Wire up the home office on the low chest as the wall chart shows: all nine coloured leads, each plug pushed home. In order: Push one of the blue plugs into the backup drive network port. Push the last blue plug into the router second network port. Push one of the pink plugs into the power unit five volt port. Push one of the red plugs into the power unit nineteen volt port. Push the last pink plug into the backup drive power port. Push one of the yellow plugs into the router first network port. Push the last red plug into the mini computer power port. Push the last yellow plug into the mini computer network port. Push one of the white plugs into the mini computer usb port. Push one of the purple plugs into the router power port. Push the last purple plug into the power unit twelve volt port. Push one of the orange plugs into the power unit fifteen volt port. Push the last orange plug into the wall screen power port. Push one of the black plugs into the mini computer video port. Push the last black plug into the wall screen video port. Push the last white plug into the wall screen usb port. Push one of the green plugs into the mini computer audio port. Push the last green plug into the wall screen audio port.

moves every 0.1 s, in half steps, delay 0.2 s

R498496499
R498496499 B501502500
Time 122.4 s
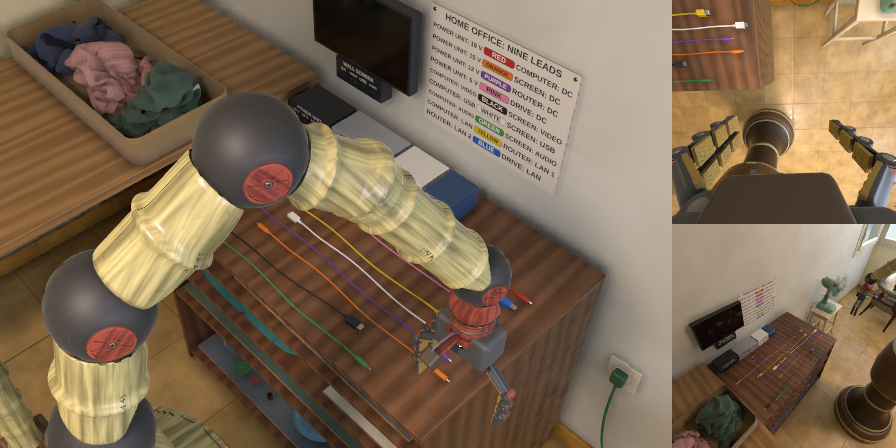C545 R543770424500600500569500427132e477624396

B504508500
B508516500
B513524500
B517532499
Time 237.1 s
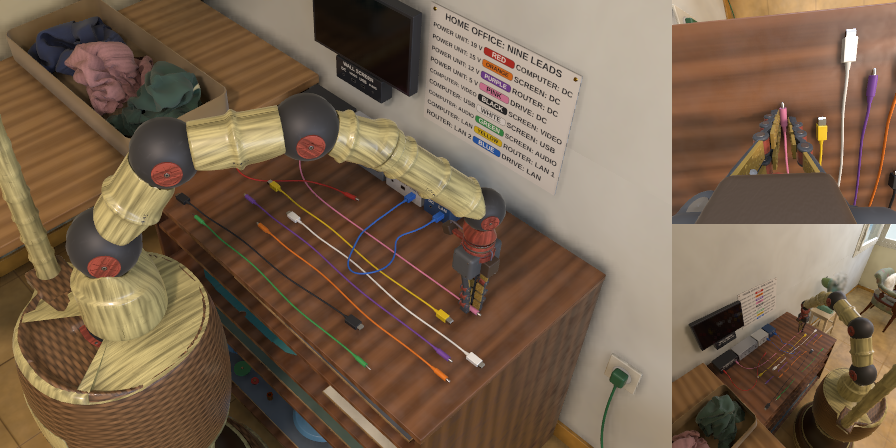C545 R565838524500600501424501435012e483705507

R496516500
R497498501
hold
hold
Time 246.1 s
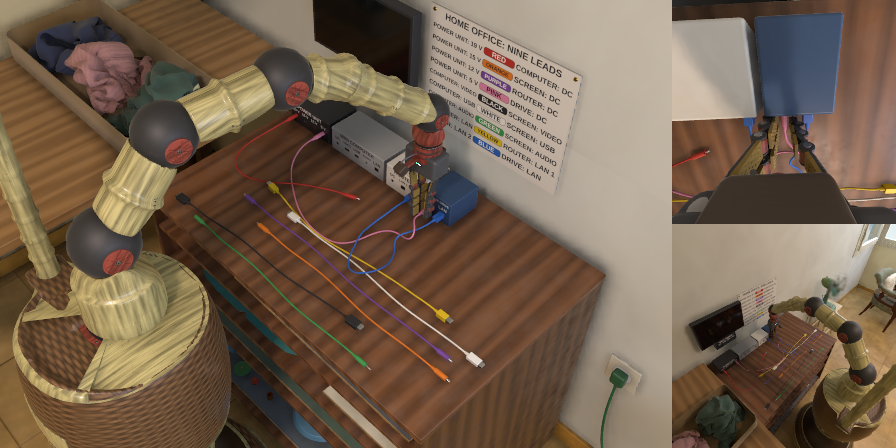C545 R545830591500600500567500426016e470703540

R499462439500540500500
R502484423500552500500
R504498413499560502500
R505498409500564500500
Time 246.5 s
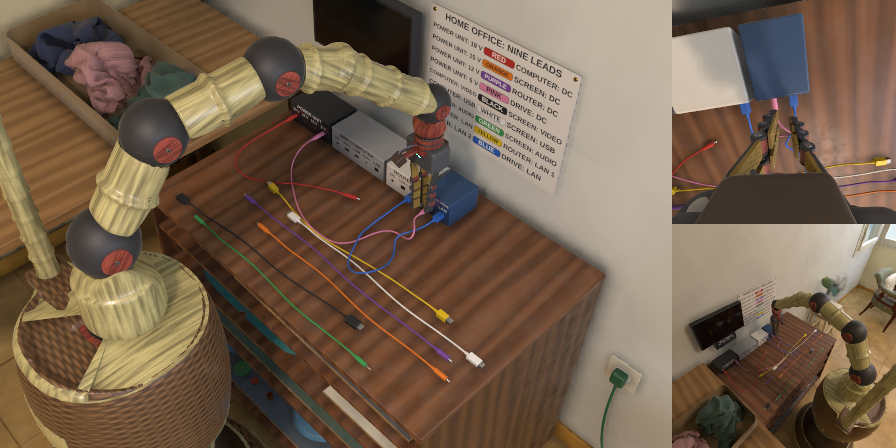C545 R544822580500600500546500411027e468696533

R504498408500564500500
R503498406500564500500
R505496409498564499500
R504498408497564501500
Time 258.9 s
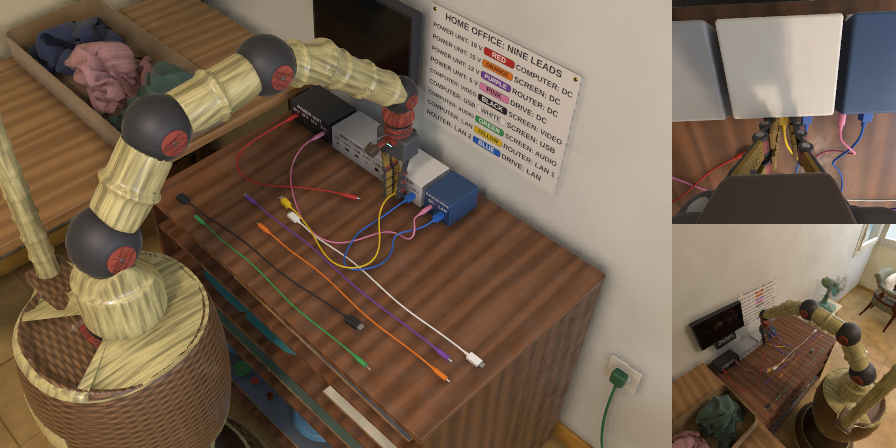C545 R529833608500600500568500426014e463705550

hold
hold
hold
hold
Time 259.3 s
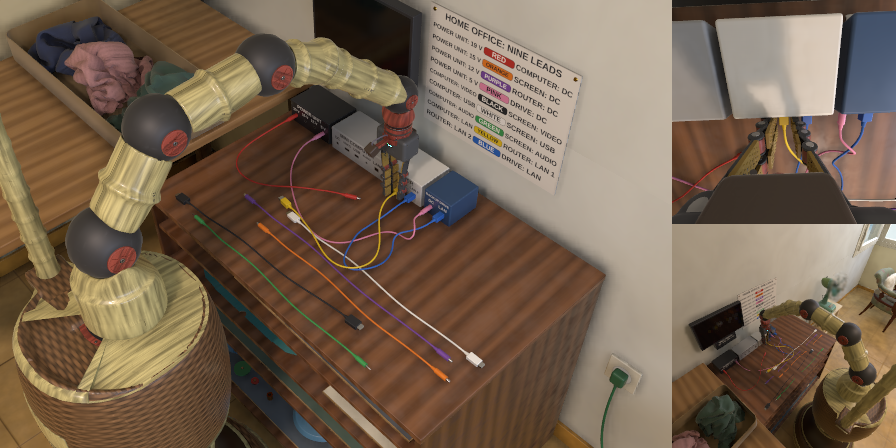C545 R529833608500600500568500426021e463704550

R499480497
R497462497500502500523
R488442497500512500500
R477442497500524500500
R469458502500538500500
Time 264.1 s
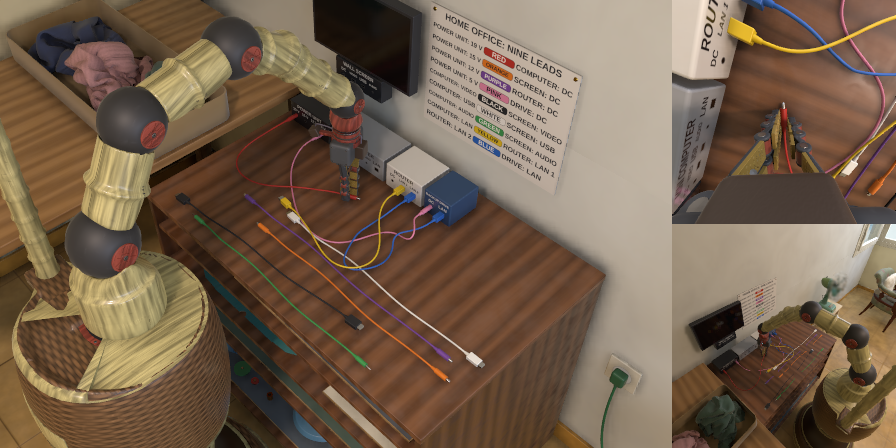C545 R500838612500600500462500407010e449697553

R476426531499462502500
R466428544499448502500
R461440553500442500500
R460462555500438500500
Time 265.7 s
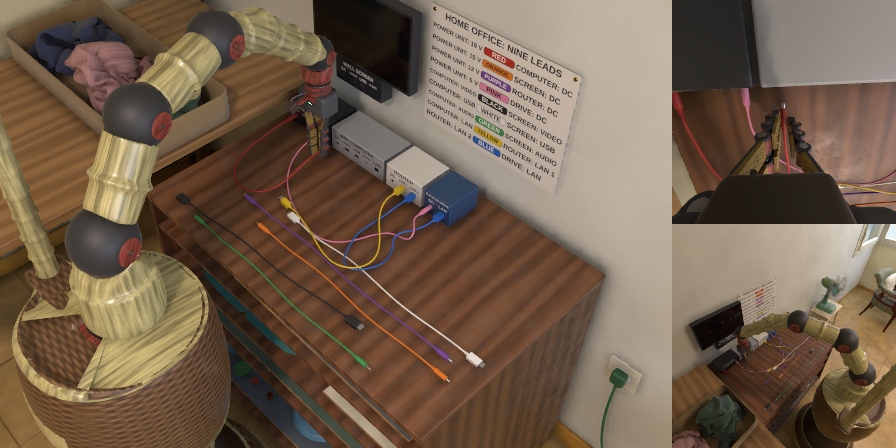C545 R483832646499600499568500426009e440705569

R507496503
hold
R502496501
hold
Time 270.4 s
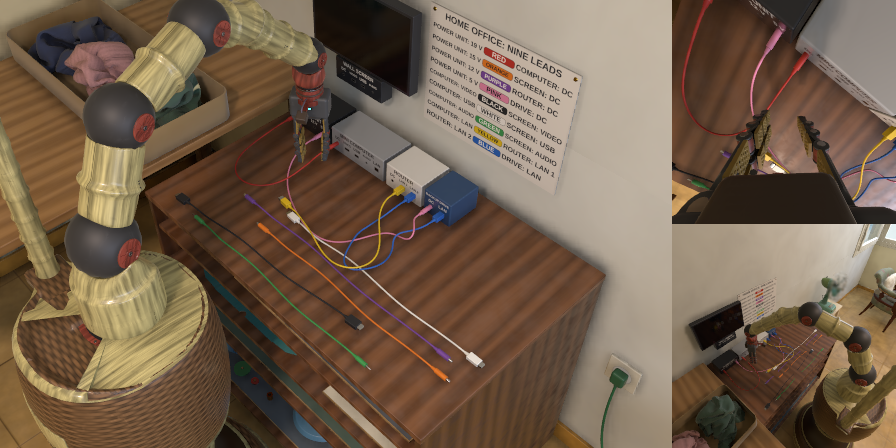C545 R477822628500600501600500494043e435688556

R470500436497440501500
R471500434497440501500
R469504433500442500500
R469520433500454500500
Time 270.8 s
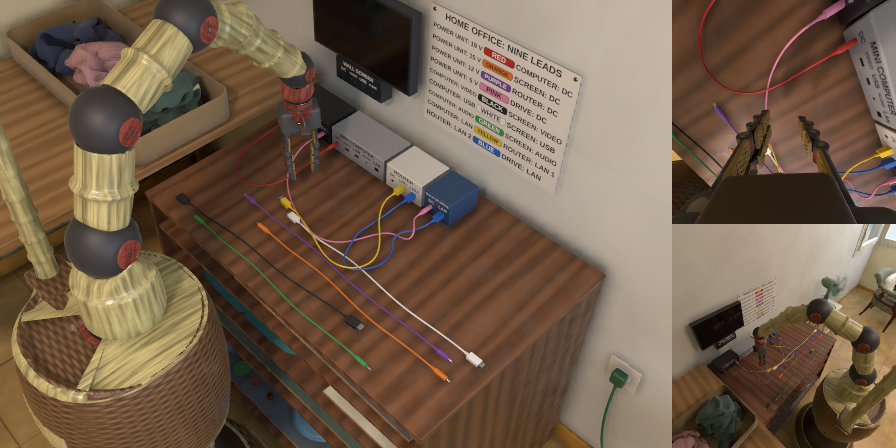C545 R471823616500600500593500537043e431682549

R472538438499468502500
R480542455499482502500
R488532471
R493514486
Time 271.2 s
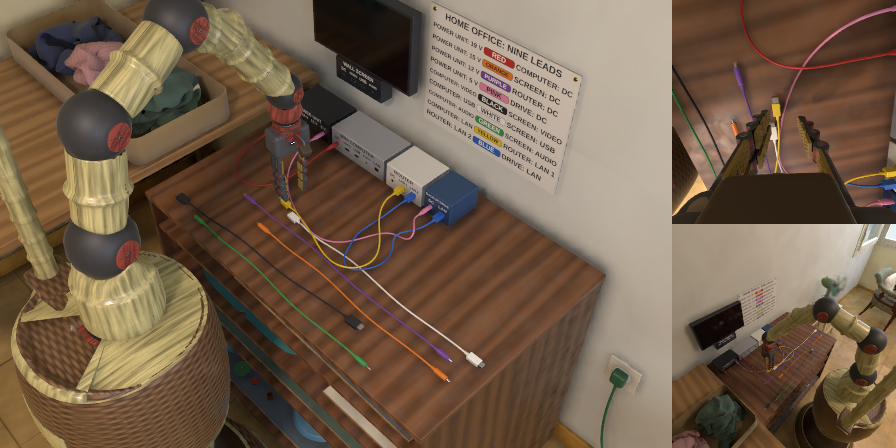C545 R466829604500600500581500559043e430680546

R497502492
hold
hold
hold
R497508503498498499477
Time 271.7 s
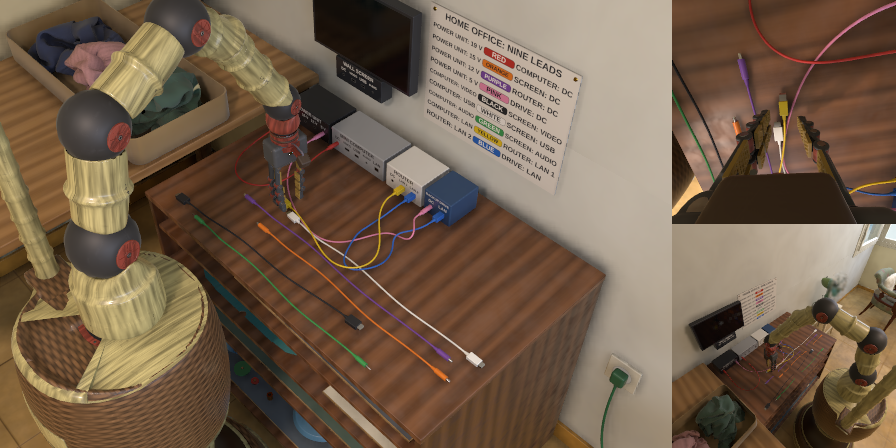C545 R465831602500600500581500559043e430681546

R493520506498496499500
R494524504500496500500
R500518500
R501508498
R500502496
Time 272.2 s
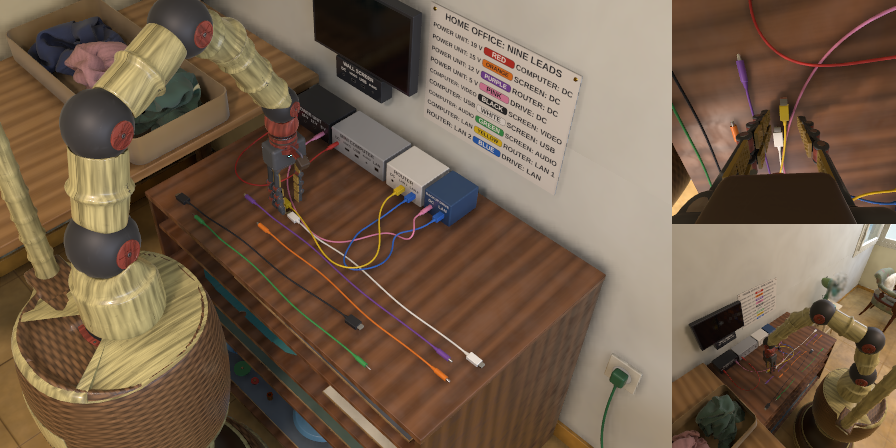C545 R464836604500600499579500561043e431684548

hold
R499498497500500500473
hold
R501498498
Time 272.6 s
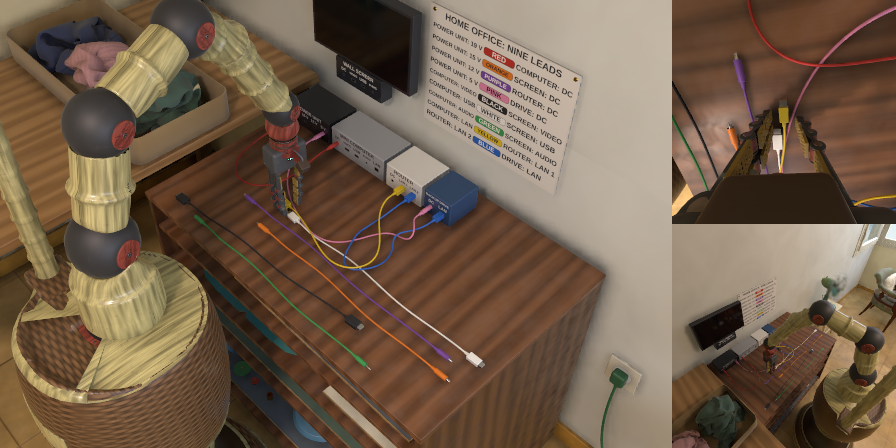C545 R464837603500600500579500561025e431684549

hold
R500498500
R494498504
R488498512
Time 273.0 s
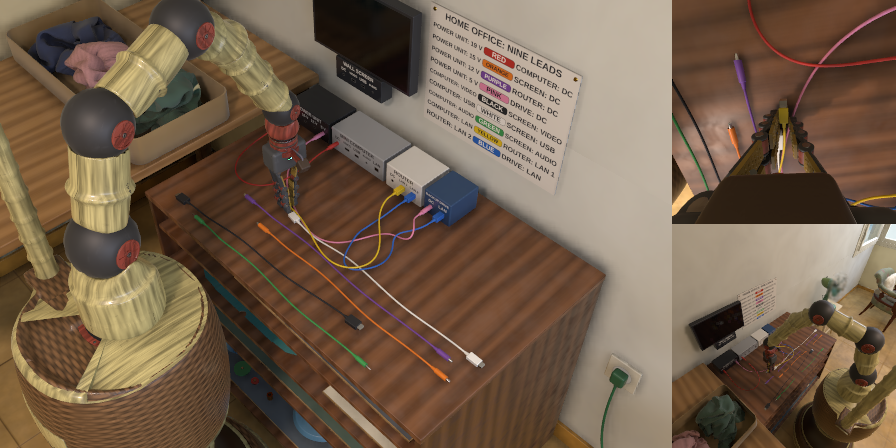C545 R464836603500600500579500561015e431684549

R482498516
R482498518
R482498518
R484498517
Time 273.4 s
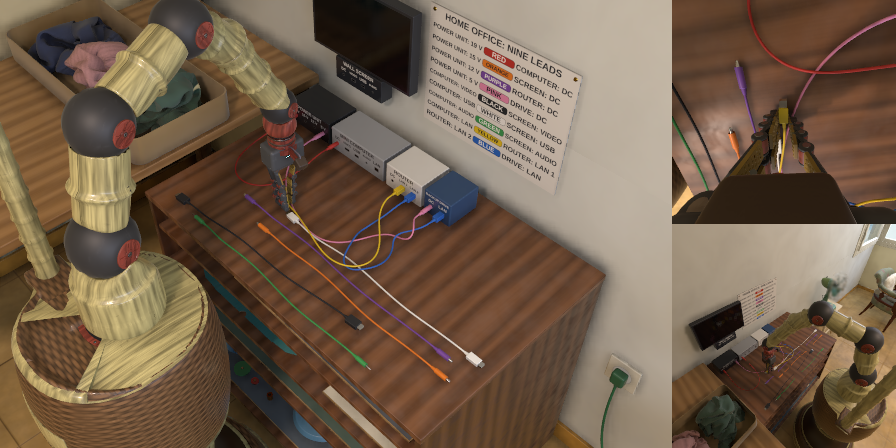C545 R461837607500600499579500561015e429685551

R485498515
R488498514
R492496510
R497496503
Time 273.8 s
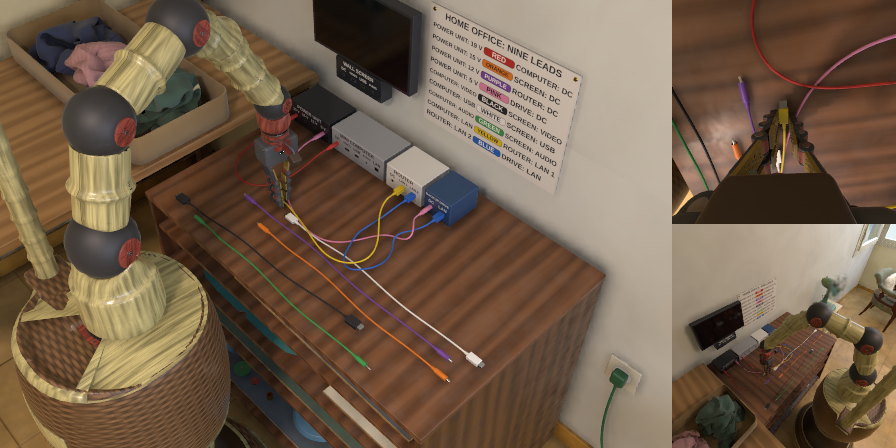C545 R459837610500600499579500561015e428686552

hold
hold
R501498498
R501504498
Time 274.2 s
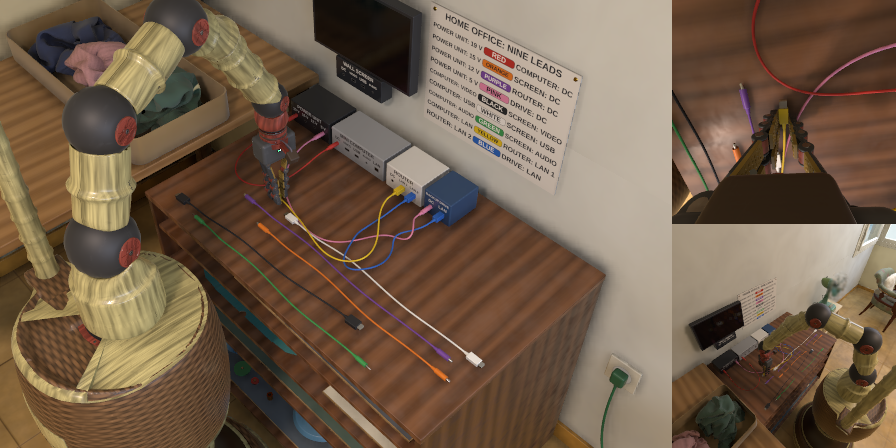C545 R458837611500600500579500561015e428686553

R499508497
R499512497
R499514497
R501496498
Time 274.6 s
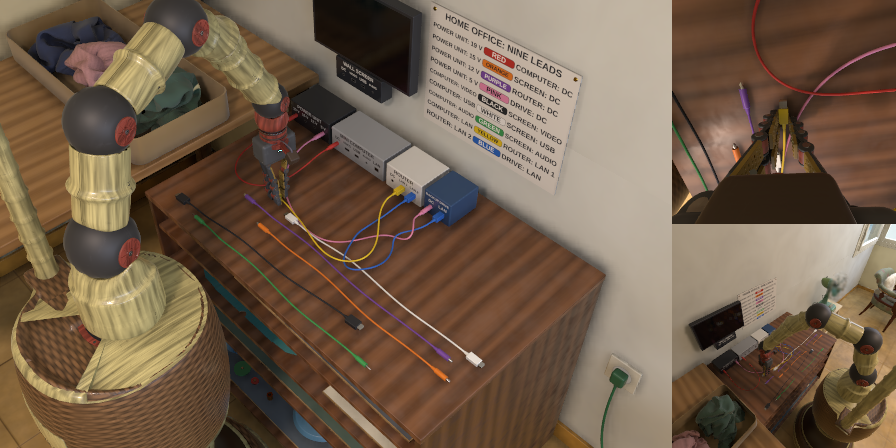C545 R458837611500600500579500561015e428686553

hold
hold
hold
hold
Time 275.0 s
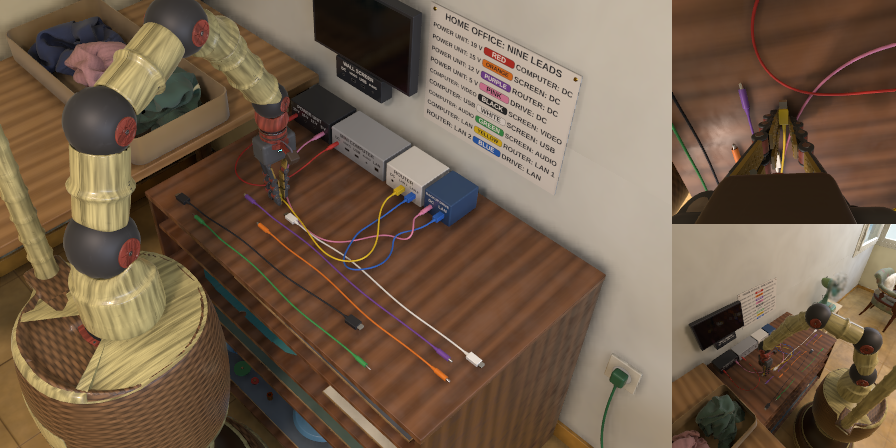C545 R458837611500600500579500561015e428686553

hold
R497500497
R498500495500500500495
hold
hold
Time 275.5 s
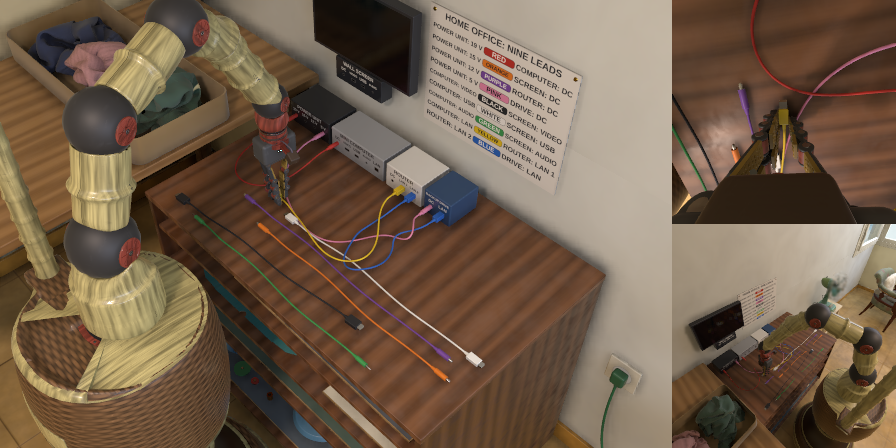C545 R458837611500600500579500561015e428686553

R499500497
hold
hold
hold
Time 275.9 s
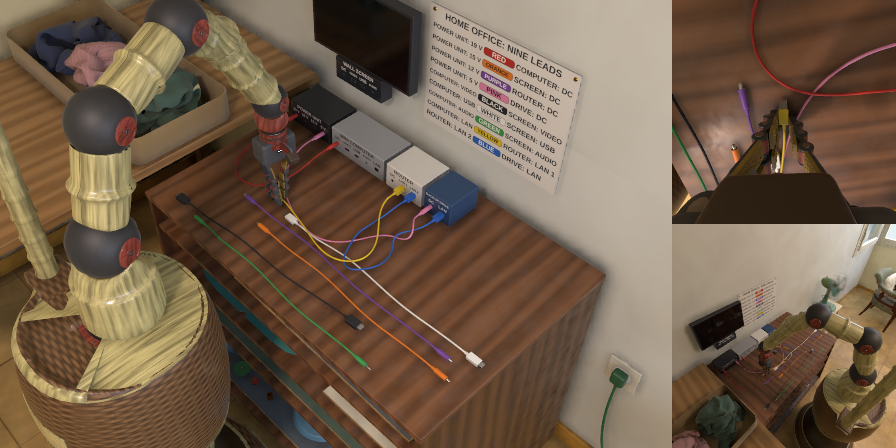C545 R458837611500600500579500561014e428686553

hold
R502480496500502500500
R506460496499508502490
R526440500500524500500
R545434501500542500500
R560436506500556500500
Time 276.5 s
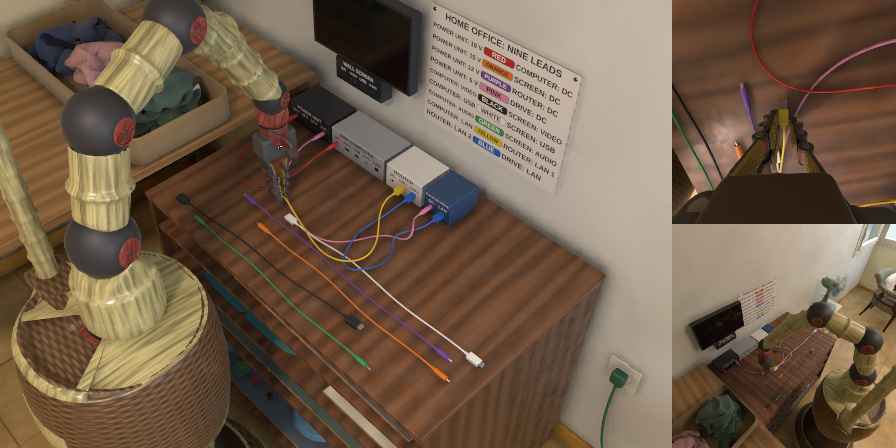C545 R460831611500600500584500555014e427682550

R567444506500562500500
R568462504498564499500
R568476504498566499500
R566490504498566499500
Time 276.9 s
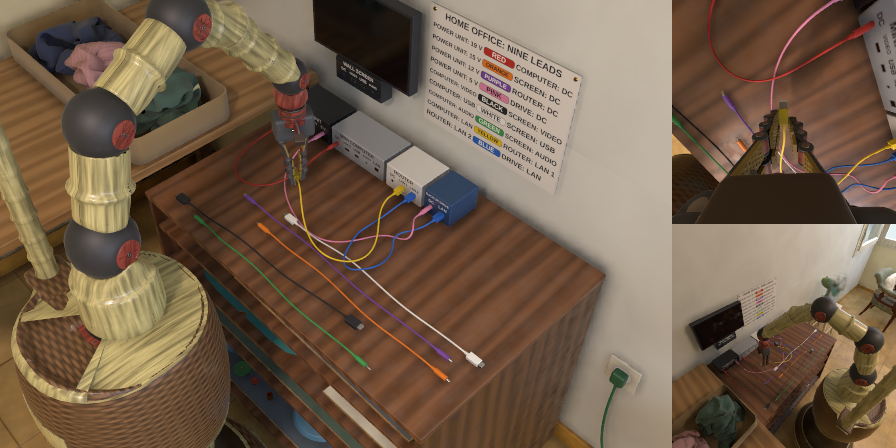C545 R473820612500600500599501516014e432680547

R568496504501566498500
R568500504501564498500
R568498504501564498500
R566500504501564498500
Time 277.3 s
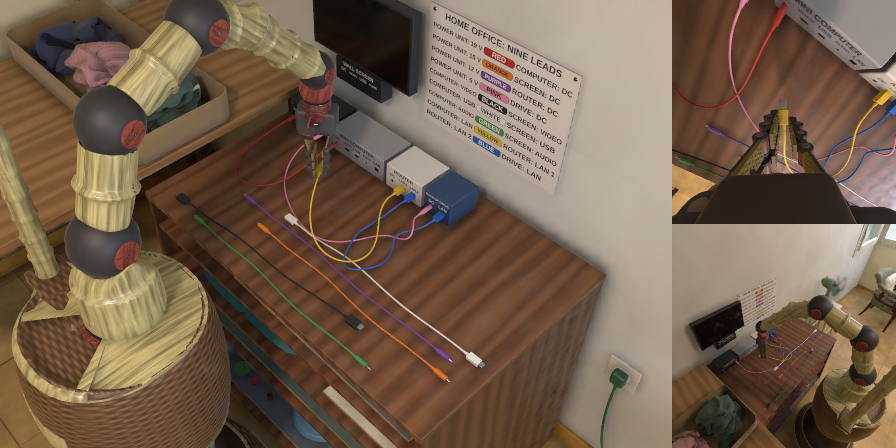C545 R489820614499600499593501465014e439683549

R563504505501562498500
R559520509501552498500
R552542515501538498500
R540554519501520498500
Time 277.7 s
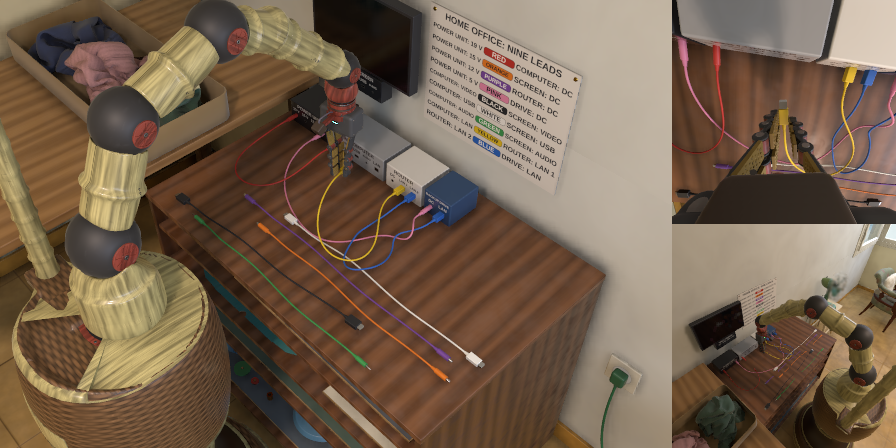C545 R500822615499600500574501433014e447689551

R529550519
R520532515501500498500
R515512511
R511498509
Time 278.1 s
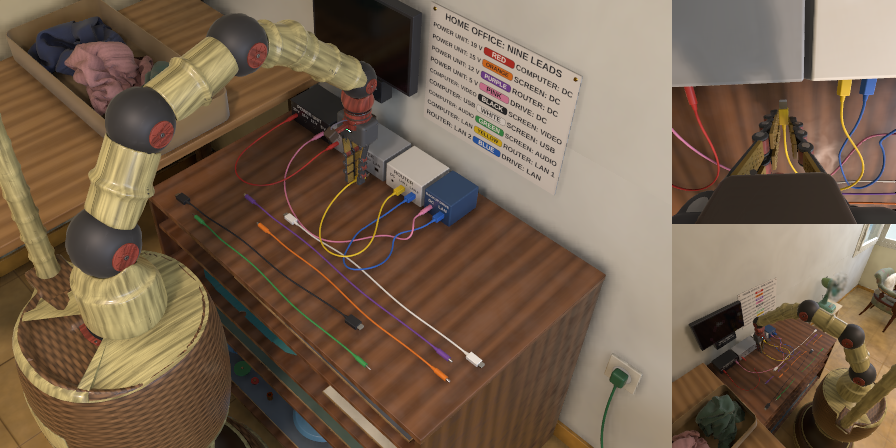C545 R507832620499600499568500426014e452699556

R508496506
hold
hold
hold
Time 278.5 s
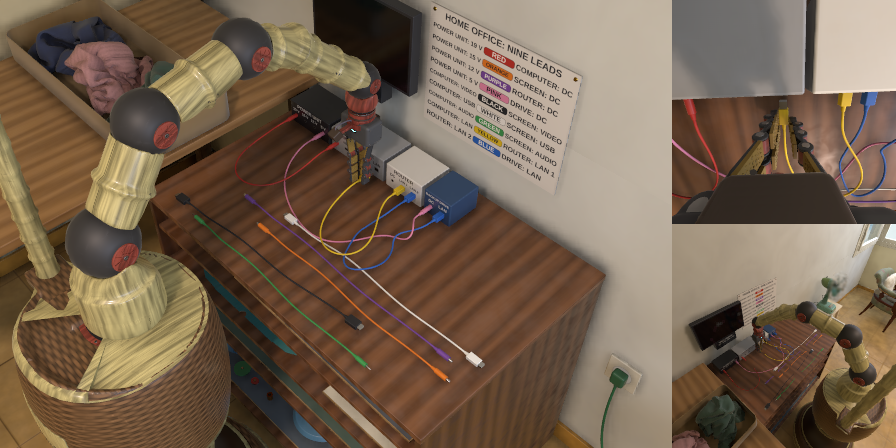C545 R509832621499600499568500427014e453701557

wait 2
R501496498
R504496502
R507494503
R509494504
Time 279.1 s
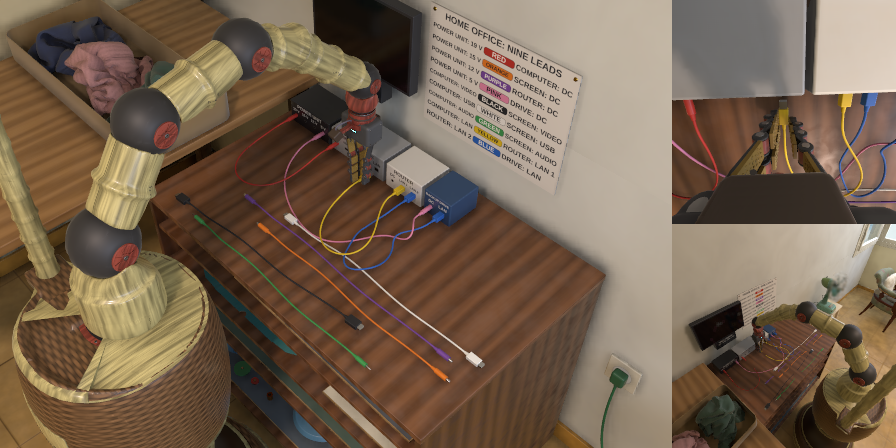C545 R509832621500600499568500427014e453701557

R508494506
R508496506503502499500
R508496506
R508496506
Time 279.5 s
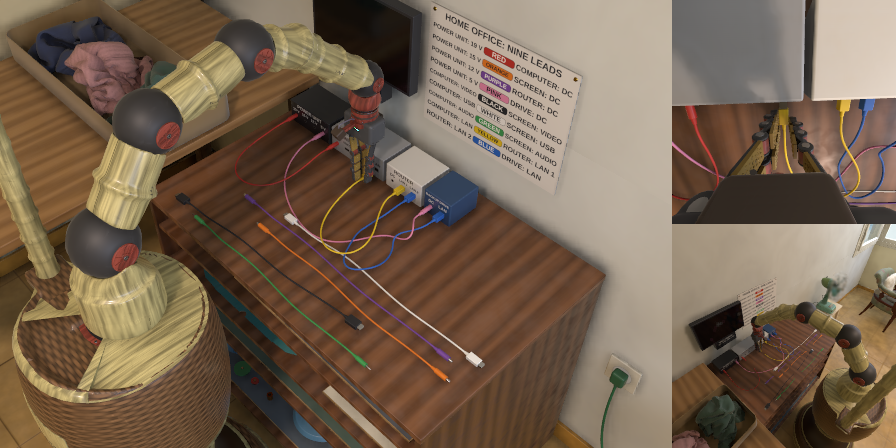C545 R511832623500600500568500426014e454702558

R508494506
R508494506
R510494508
R511494509
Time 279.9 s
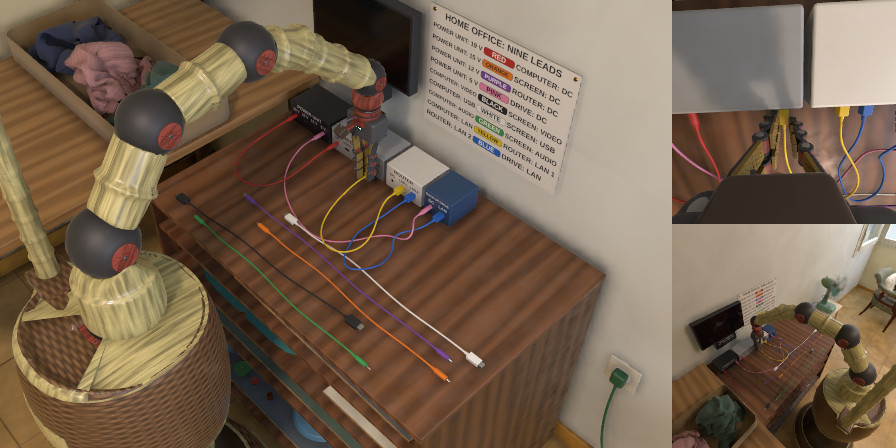C545 R512832624499600500567500426014e455703558

R511492509
R513492510
R513492510
hold
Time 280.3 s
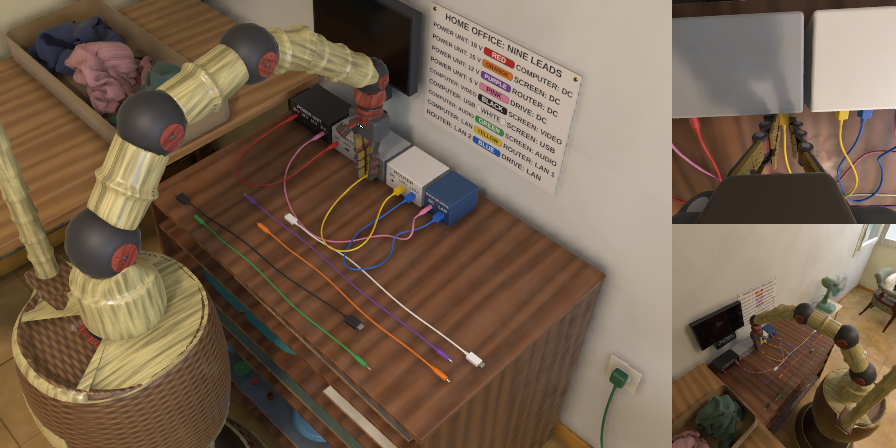C545 R513832625498600499567500426014e456705559

R507492505
hold
hold
R503494503
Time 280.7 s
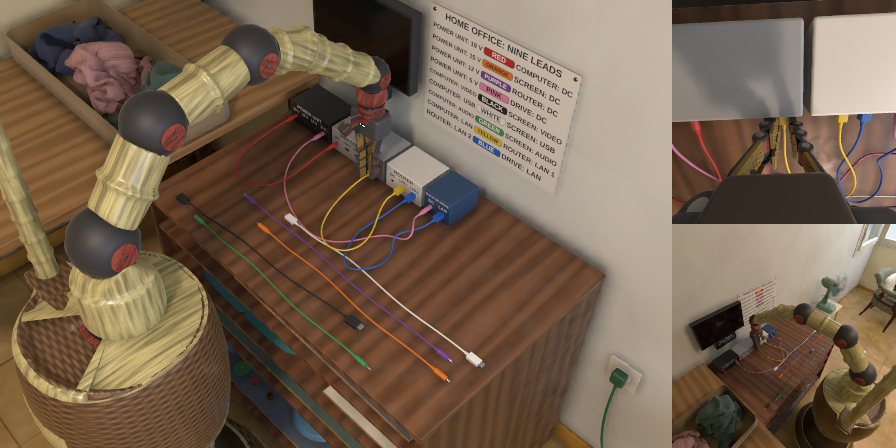C545 R514832625499600499567500426014e456705559

R502494501
R501496498
R497496497
hold
R497496497500500500510
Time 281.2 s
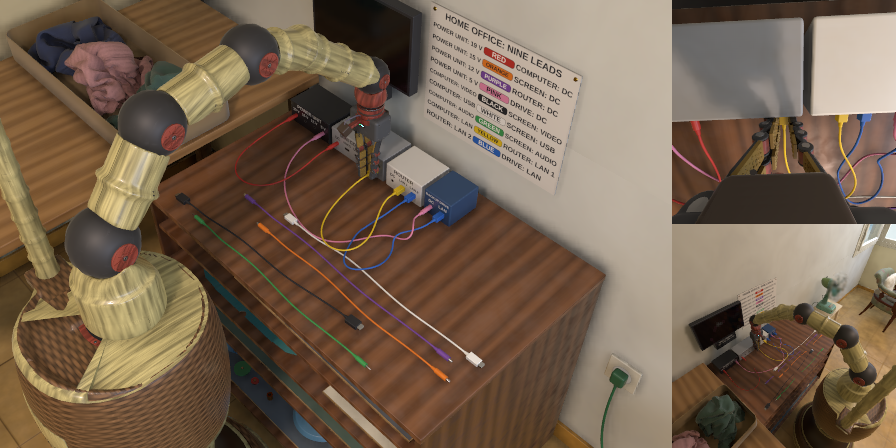C545 R514832625500600500567500426014e456704559

R497496497500500500507
hold
hold
hold
